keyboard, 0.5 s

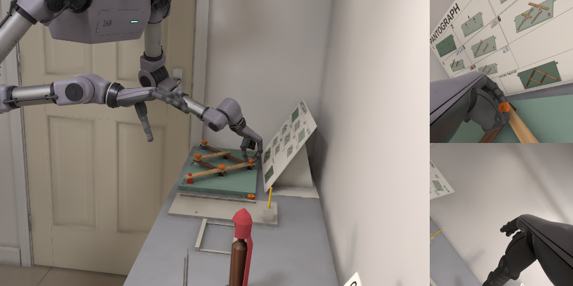R -102 344 1188, 65 71 -27, 75 -64 14, 96, tips 15 -12 123, 26 105 124, 5 106 125, -16 106 122, -40 102 103. L 175 628 1742, -1 100 1, -93 -1 -38, 18, tips 15 -31 124, 22 -64 125, 5 -63 125, -12 -41 59, -27 -37 54. Base. Camera 690, 2 31 95, 100 -6 0

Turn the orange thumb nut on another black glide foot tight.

L> w1 e49 x13 thumb -1 10 3 index 1 -6 1 middle 0 -6 2 ring 0 -2 -2 little 0 -1 -2
